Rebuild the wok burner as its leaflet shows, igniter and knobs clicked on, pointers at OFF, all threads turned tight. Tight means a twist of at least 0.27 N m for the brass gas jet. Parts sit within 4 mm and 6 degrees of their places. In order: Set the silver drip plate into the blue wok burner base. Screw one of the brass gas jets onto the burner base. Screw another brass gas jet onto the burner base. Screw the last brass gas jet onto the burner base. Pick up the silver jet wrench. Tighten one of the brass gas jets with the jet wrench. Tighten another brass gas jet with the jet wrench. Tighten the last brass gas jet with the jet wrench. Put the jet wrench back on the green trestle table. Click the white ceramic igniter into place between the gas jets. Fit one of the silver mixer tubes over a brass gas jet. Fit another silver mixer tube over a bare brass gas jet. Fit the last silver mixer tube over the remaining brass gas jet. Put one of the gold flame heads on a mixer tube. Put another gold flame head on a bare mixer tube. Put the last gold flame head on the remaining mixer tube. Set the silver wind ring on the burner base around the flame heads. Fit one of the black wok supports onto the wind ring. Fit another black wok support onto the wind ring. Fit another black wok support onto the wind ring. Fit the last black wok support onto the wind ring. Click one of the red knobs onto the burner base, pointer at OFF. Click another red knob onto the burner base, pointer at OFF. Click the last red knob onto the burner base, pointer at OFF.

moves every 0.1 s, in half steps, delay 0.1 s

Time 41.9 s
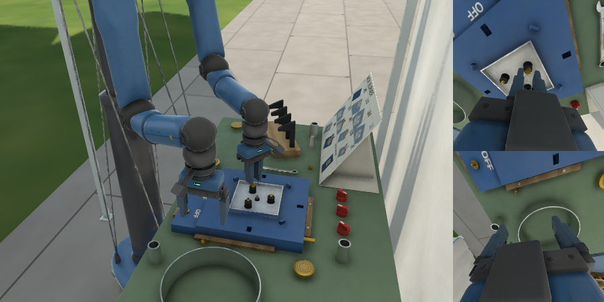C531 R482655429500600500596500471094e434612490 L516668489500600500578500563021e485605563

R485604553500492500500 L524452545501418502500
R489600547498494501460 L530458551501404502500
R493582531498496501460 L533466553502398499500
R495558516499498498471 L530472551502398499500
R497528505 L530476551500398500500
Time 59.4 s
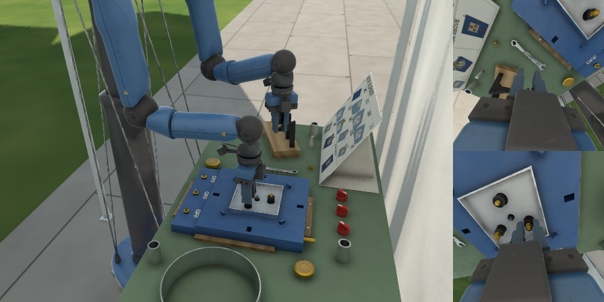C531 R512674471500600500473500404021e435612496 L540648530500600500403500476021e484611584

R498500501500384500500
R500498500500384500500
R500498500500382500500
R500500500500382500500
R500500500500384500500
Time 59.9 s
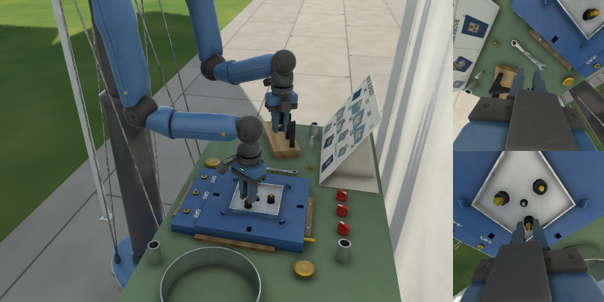C531 R511674471500600500575500434021e435612496 L540648530500600500403500476021e484611584

R500500500500384500500
R500500500500382500500
R500498500500382500500
R500498500500384500500
R500500500500384500500
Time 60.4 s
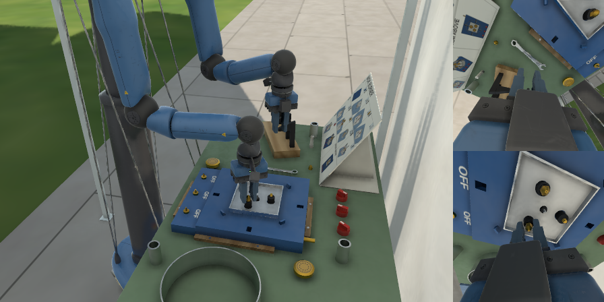C531 R511674471500600500587500549021e436612496 L540648530500600500403500476021e484611584

R500500500500392500479
R500500500499434498500
R500500500499476498500
R498500501500496500500
hold
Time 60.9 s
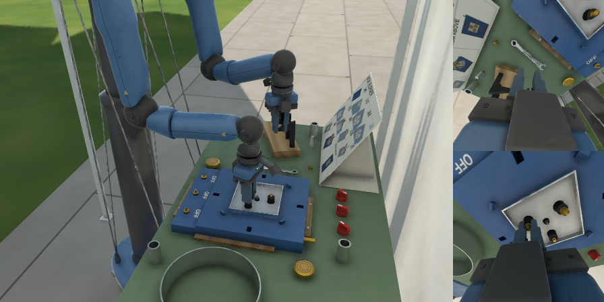C531 R511674471500600500550500587012e435612496 L540648530500600500403500476021e484611584

hold
R498500501500510500500
R498500501500550500500
R498500501500594500500
R500500500500614500500
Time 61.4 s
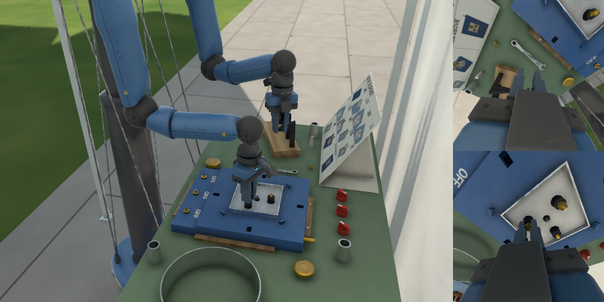C531 R511674471500600500579500562012e435612496 L540648530500600500403500476021e484611584

R500500500500616500500
R500500500500616500500
R500500500500618500500
R500500500500618500500
R500500500500616500500
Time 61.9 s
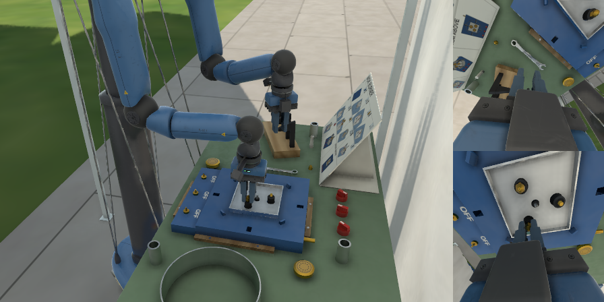C531 R511674471500600500594500466012e435612496 L540648530500600500403500476021e484611584

R500500500500616500500
R500500500500618500500
R500500500500616500500
R500500500500616500500
R500500500500618500500
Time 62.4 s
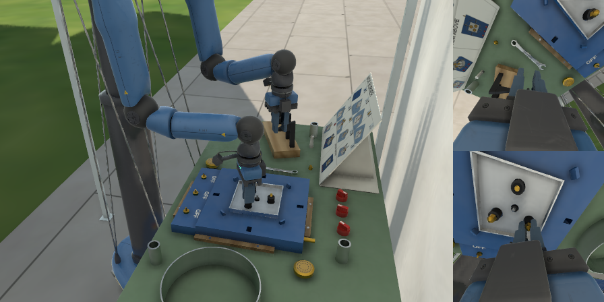C531 R511674471500600500511500401012e435612496 L540648530500600500403500476021e484611584

R500500500500618500500
R500500500500618500500
R500500500500616500500
R500500500500616500500
R500500500500616500500
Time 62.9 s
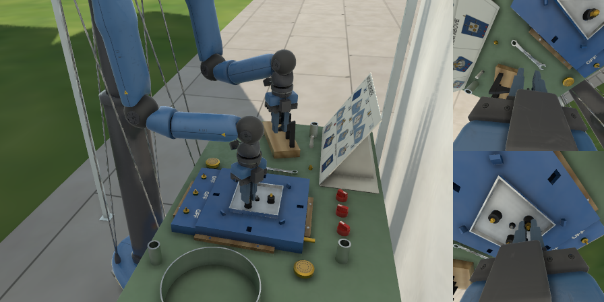C531 R511674471500600500415500448012e435612496 L540648530500600500403500476021e484611584

R500500500500618500500
R500500500500616500500
R500500500500616500500
R500500500500618500500
R500500500500616500500
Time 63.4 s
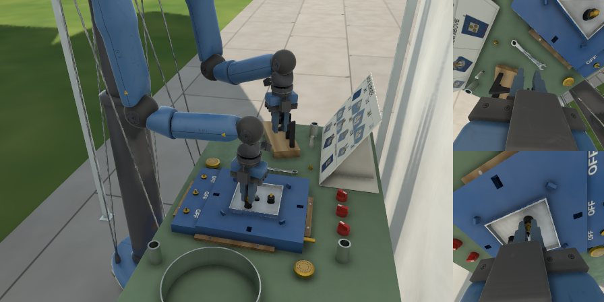C531 R511674471500600500416500554012e436612496 L540648530500600500403500476021e484611584

R500500500498616501500
R500500500498618501500
R500500500500610500500
R498500501500566500500
R498500501500522500500
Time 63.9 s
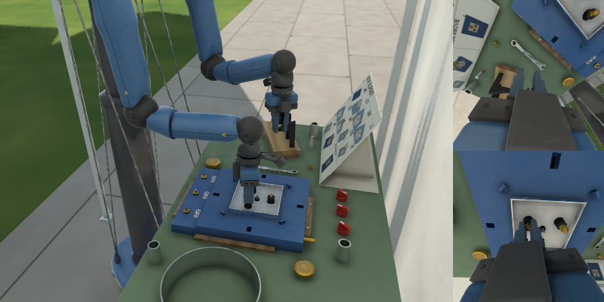C531 R511674471500600500505500600012e436612496 L540648530500600500403500476021e484611584

R500500500500504500500
hold
R500500500500500500510
R500500500500500500509
hold
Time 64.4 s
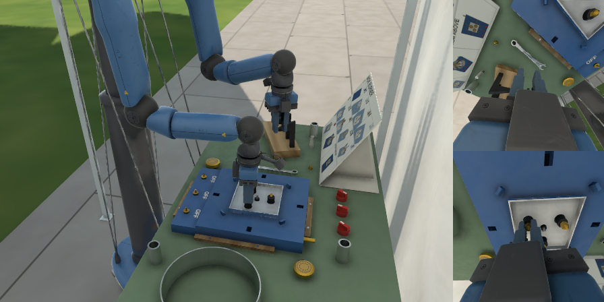C531 R511674471500600500510500600012e436612496 L540648530500600500403500476021e484611584

hold
hold
hold
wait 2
R496478501500494500500 L518516503500486500511
R490456501500486500500 L538534507500470500500
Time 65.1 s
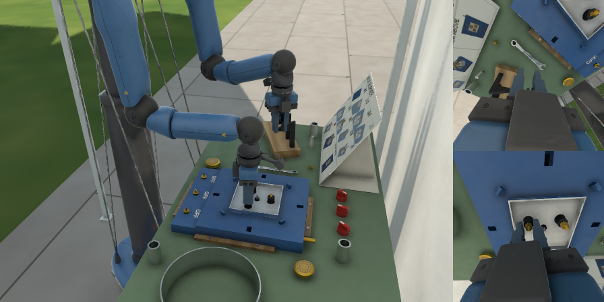C531 R511673471500600500509500600021e436612496 L540649530500600500403500474021e484611584

R475446506500462500500 L557552510500456500500
R455444512500436500500 L571566512500444500500
R440450514500416500500 L579572513500438500500
R432456517500406500500 L579576513500438500500
R430464517501404502500 L573578513500442500500
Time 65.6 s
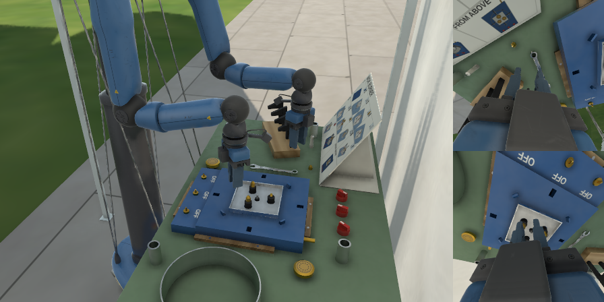C531 R498658474501600500448501585021e423613500 L560668533499600500431499428032e496607579

R428468518501402502500 L562576512499450498500
R430472517500402500500 L542562506501466498500
R430474517500402500500 L522546504501482498500
R430476517501402502500 L509524501499494498500
R430478517501404502500
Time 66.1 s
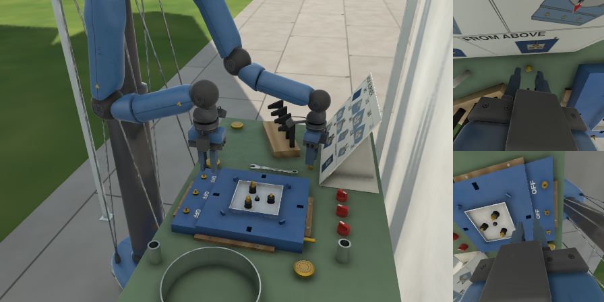C531 R479650479501600500400501508021e406610507 L571683535499600501454500411032e505603576

R432482517500408500500
R440486514500414500500
R455496512498434501500
R471506507499458502500
R484506503501478502500
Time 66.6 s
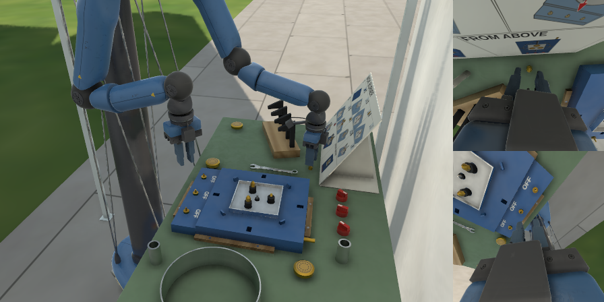C531 R465647482501600500417500445021e394605513 L570683535500600500454500411032e505603576

hold
hold
hold
L499508498500496500500
L499518496500492500500
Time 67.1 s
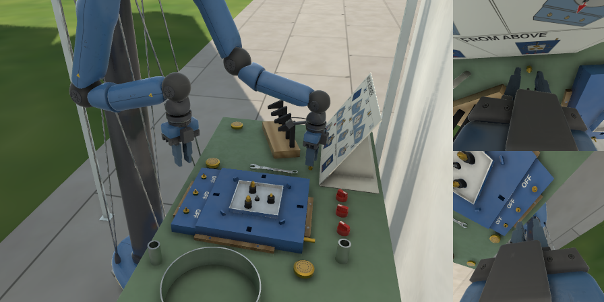C531 R464648482500600500420500440021e392604514 L571684535500600500454500411032e505603576

L499524498
L500526500500498500500
L500520500
L500512500
hold
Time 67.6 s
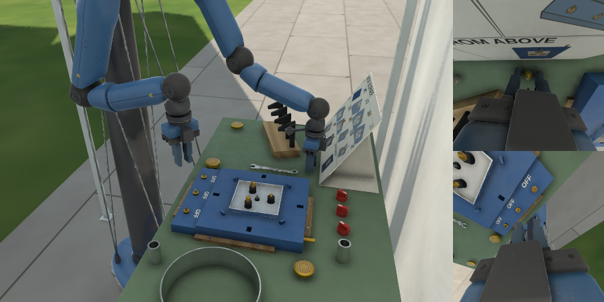C531 R464648482500600500420500440021e392604514 L570690535500600500457500410032e508602574

hold
L500498500499500498468
L500500500
hold
hold
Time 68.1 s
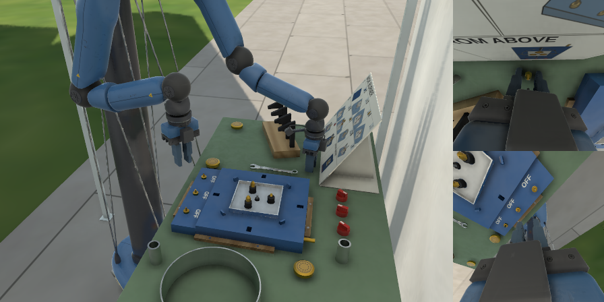C531 R464648482500600500420500440021e392604514 L570690535500600500457500410013e507602574

hold
hold
hold
hold
L497478497500496500500
L493458490500488500500
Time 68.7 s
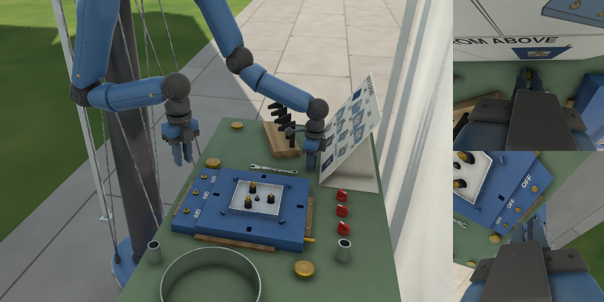C531 R464648482500600500420500440021e392604514 L570690535500600500457500410012e507602574

L479452471500468500500
L461452449500444500500
R500500500 L449458430501424502500
L443466421499414502500
L441472418498408501500
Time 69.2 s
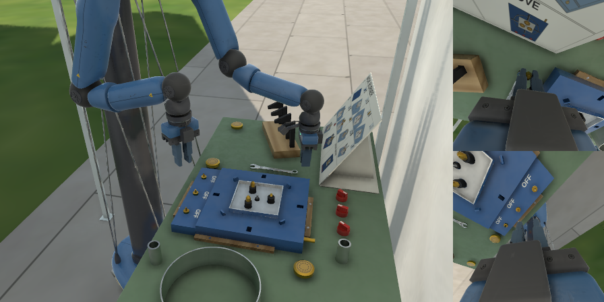C531 R464648482500600500420500440021e392604514 L560676519500600500514500401012e500604571

R500500500 L441478418500406500500
L441482416498406501500
L440482414498404501500
L438482412498402501500
L438484412498402501500
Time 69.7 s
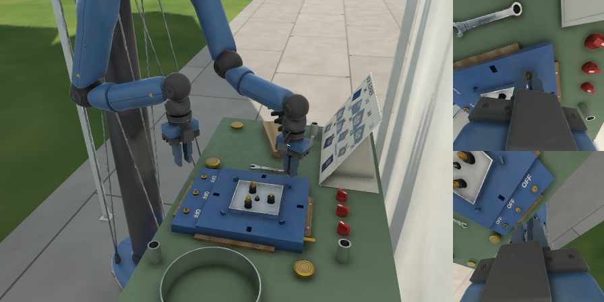C531 R464648482500600500420500440021e392604514 L543671496500600500587500451012e497601560

L441488416498406501500
L445492423500414500500
L457500440500432500500
L471508461498454501500
L486508481498474501500
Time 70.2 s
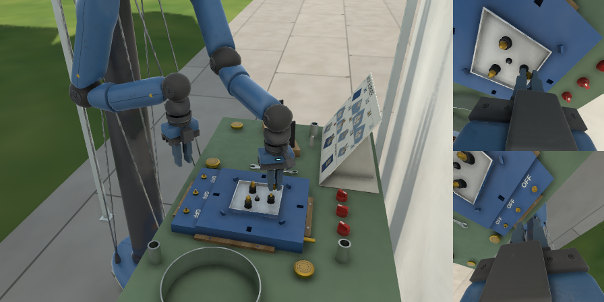C531 R464648482500600500420500440021e392604514 L529670477500600501598500519012e495594547

L496502493
hold
hold
L500504500
L500508500
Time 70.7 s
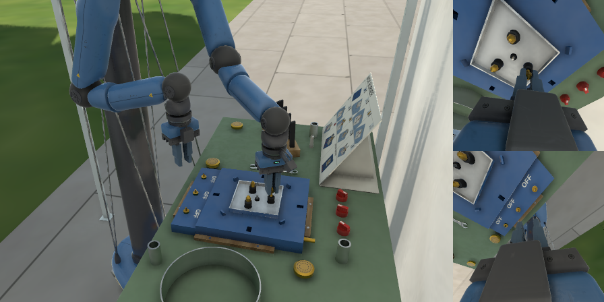C531 R464648482500600500420500440021e392604514 L529671476500600500597500523012e495593546

L500510500
L498512501
L500508500
L500504500500510500500
L500502500500550500500
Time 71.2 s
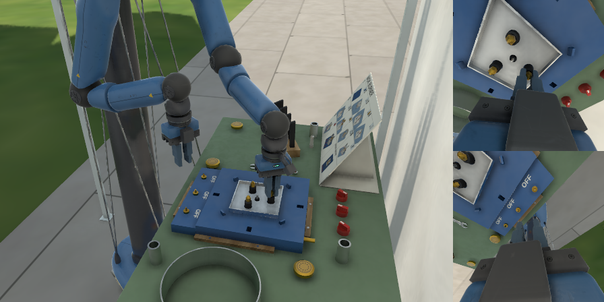C531 R464648482500600500420500440021e392604514 L529673476500600500598500520012e495592545

L500502500500594500500
L500502500500614500500
L500502500500618500500
L500502500500618500500
L500502500500618500500
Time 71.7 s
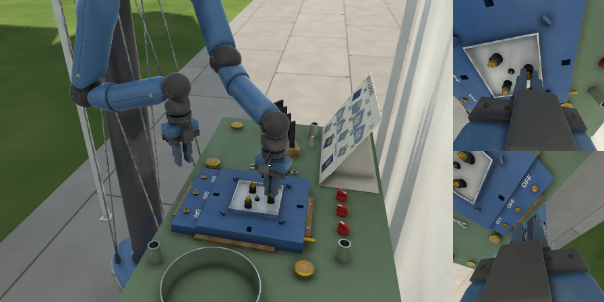C531 R464648482500600500420500440021e392604514 L529673476500600500576500435012e495592545

L500502500500618500500
L500502500500618500500
L500502500500618500500
L500502500500618500500
L500502500500618500500
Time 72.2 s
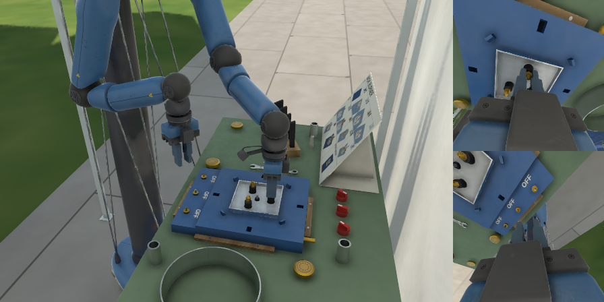C531 R464648482500600500420500440021e392604514 L529673476500600500464500407012e496592545

L500502500500618500500
L500502500500618500500
L500502500499618498500
L500502500499620498500
L500502500500618500500
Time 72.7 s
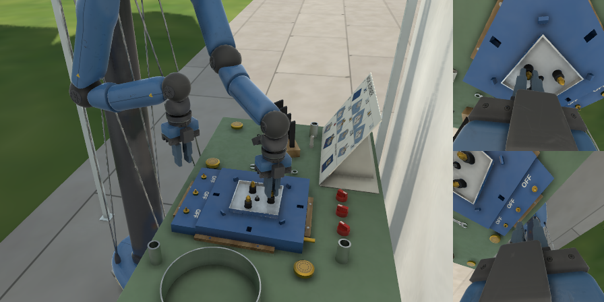C531 R464648482500600500420500440021e392604514 L529673476500600500402500481012e496592545

L500502500500618500500
L500502500500618500500
L500502500500618500500
L500502500499618498500
L500502500499618498500
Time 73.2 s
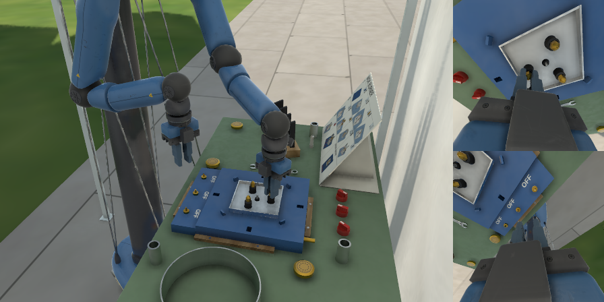C531 R464648482500600500420500440021e392604514 L529673476500600500450500587012e496592545

L500502500500618500500
L500502500500618500500
L500502500500618500500
L500502500500618500500
L500502500500610500500
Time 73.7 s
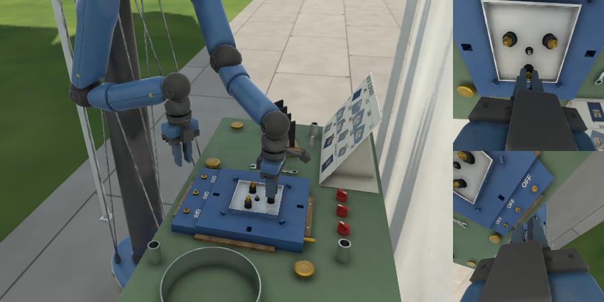C531 R464648482500600500420500440021e392604514 L529673476500600500556500583012e496592545

L500502500500568500500
L500502500500524500500
hold
hold
L500502500500500500510
L500502500500500500509
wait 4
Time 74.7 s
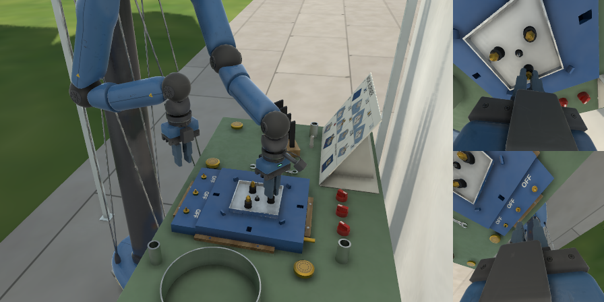C531 R464648482500600500420500440021e392604514 L529673476500600500579500562012e496592545

hold
L500502500
L500500500500492500500
L500500500500450500500
L500498500500406500500
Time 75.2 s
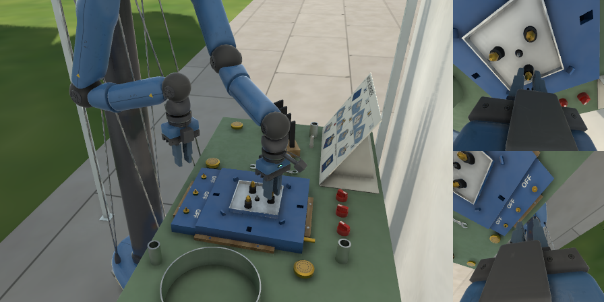C531 R464648482500600500420500440021e392604514 L529674476500600500577500564021e496592545

L500498500500388500500
L501500502500384500500
L501500502500382500500
L500500500500382500500
L498500501500382500500
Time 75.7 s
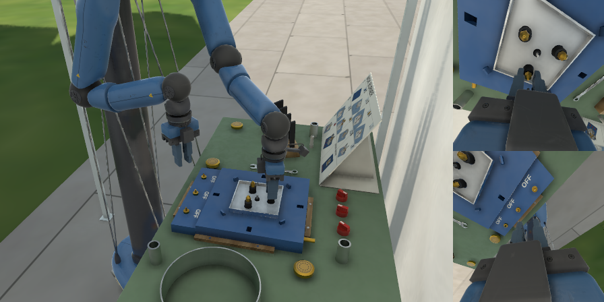C531 R464648482500600500420500440021e392604514 L529674476500600500475500597021e496592545

L498500501500384500500
L500500500500384500500
L500498500500384500500
L500498500500384500500
L500500500500382500500
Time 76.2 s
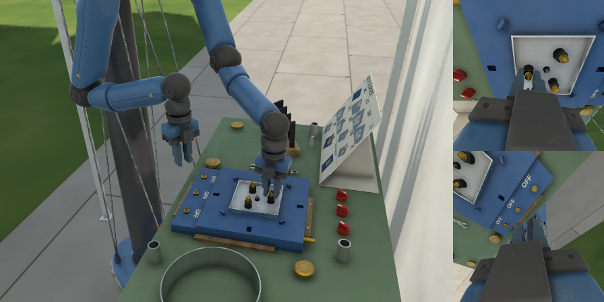C531 R464648482500600500420500440021e392604514 L529674476500600500402500519021e495592545

L500500500500382500500
L500500500500384500500
L500500500500384500500
L500498500500384500500
L500498500498382501500
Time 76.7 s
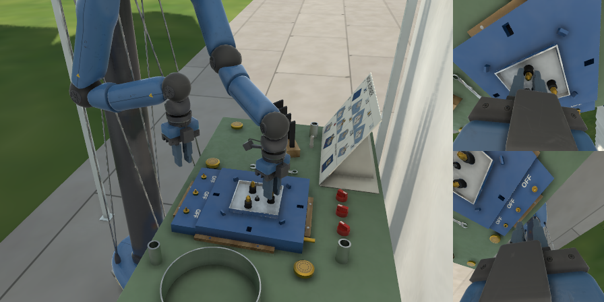C531 R464648482500600500420500440021e392604514 L529674476500600500432501427021e496592545

L500500500498382501500
L500500500500384500500
L500498500500384500500
L498500501500382500500
L498500501500382500500
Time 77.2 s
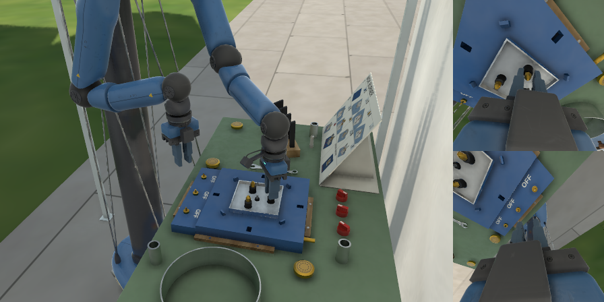C531 R464648482500600500420500440021e392604514 L529674476500600500547500412021e496592545

L500500500498384501500
L500500500498384501500
L500500500500384500500
L500498500500392500479
L500500500500432500500
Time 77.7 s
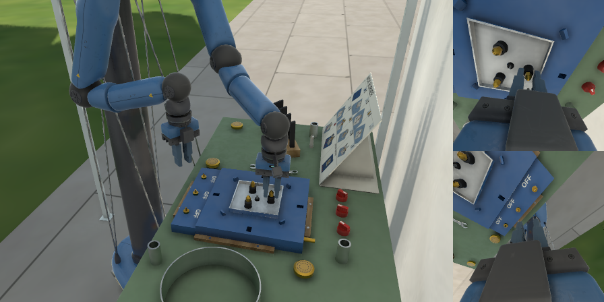C531 R464648482500600500420500440021e392604514 L529674476500600500600500493021e496592545

hold
hold
L500498500500508500500
L500498500500550500500
L500498500500594500500
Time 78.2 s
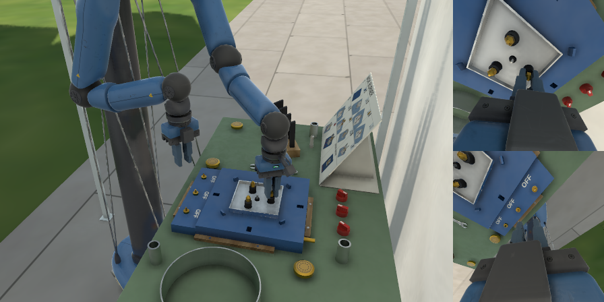C531 R464648482500600500420500440021e392604514 L529674476500600500599500515013e496592545

L500498500500614500500
L500498500500618500500
L500498500500616500500
L500498500500616500500
L500498500500616500500
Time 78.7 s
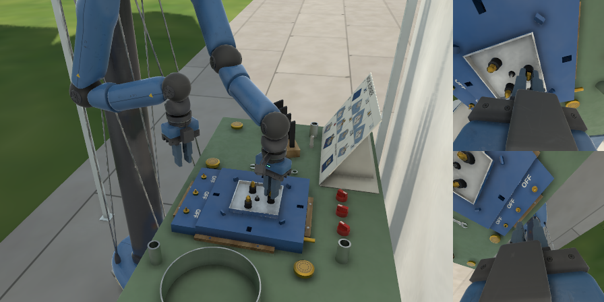C531 R464648482500600500420500440021e392604514 L529674476500600500568500427013e496592545

L500498500500618500500
L500498500500618500500
L500498500500616500500
L500498500500616500500
L500498500500618500500
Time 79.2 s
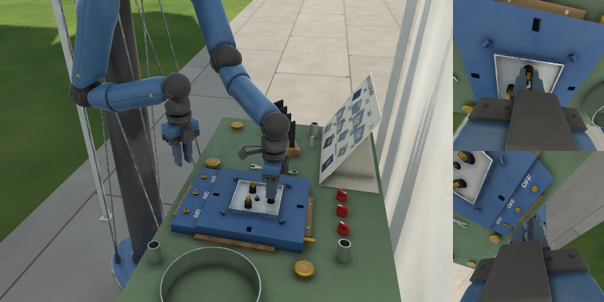C531 R464648482500600500420500440021e392604514 L529674476500600500464500407013e496592545

L500498500500618500500
L500498500500616500500
L500498500500616500500
L500498500500618500500
L500498500500618500500
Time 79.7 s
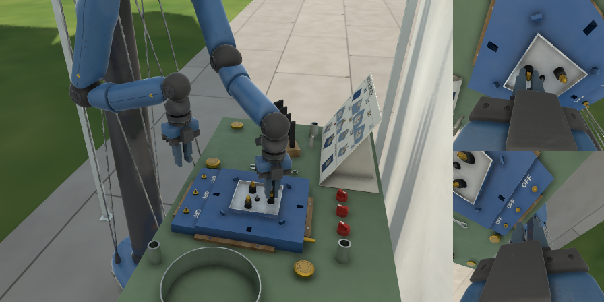C531 R464648482500600500420500440021e392604514 L529674476500600500400500504013e496592545

L500498500500616500500
L500498500500616500500
L500498500500616500500
L500498500500618500500
L500498500500616500500
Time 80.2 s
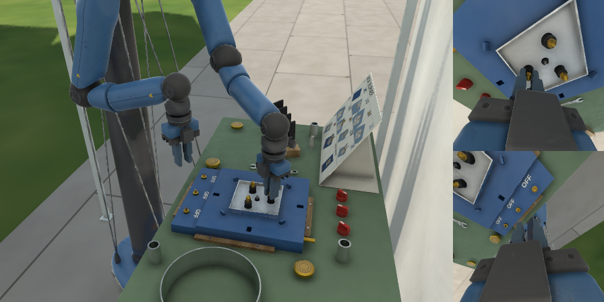C531 R464648482500600500420500440021e392604514 L529674476500600500450500587013e496592545

L500498500500616500500
L500498500500616500500
L500498500500618500500
L500498500500610500500
L500498500500568500500
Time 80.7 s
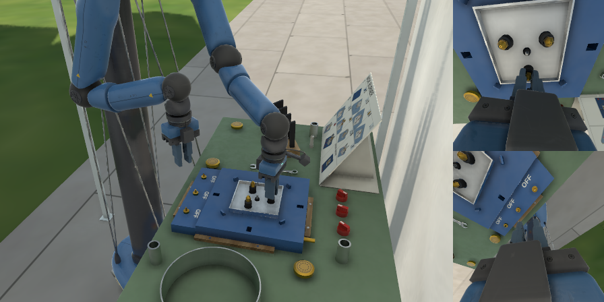C531 R464648482500600500420500440021e392604514 L529674476500600500565500576013e496592545

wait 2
L500498500500500500500
hold
L500498500500500500510
L500498500500500500507
hold
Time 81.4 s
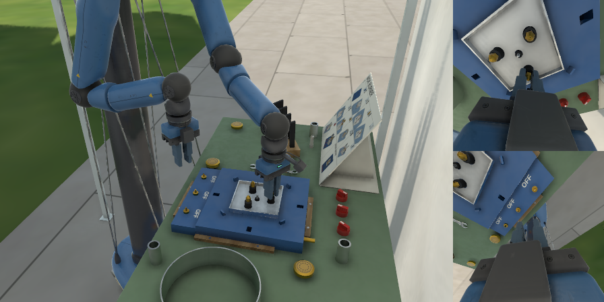C531 R464648482500600500420500440021e392604514 L529674476500600500579500562013e496592545

hold
L501500502500492500500
L500500500500450500500
L498502501500406500500
L498500501500388500500
